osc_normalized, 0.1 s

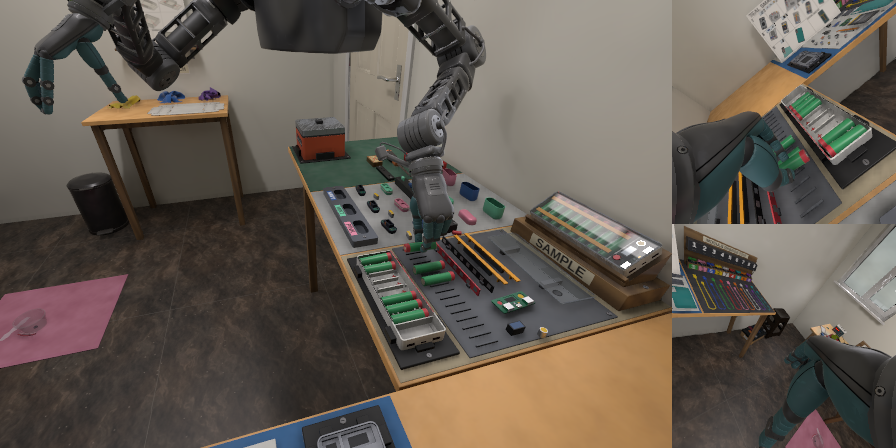R 529 -37 313, 0 0 -100, 100 0 0, 96, tips 15 -12 123, 21 106 124, 4 106 125, -13 107 122. L 153 475 52, -1 0 -100, -59 -81 1, 4, tips 15 -33 124, 16 -60 125, 7 -44 64, -10 -41 57. Base. Camera 659 715 431, -61 -58 -53, -69 73 0

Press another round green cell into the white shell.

[0.000, 0.000, 0.000, 0.000, 0.000, 0.000, -1.00, 0.000, 0.000, 0.000, 0.000, 0.000, 0.000, 0.000, 0.000, 0.000, 0.000, 0.000, 0.000, 0.037, 0.003, 0.013, -0.011, 0.015, -0.238, 1.00, 0.000, 0.000, 0.000, 0.000, 0.000, 0.000, 0.000, 0.000, 0.000, 0.000, 0.000, 0.000, 0.000, 0.000, 0.000]
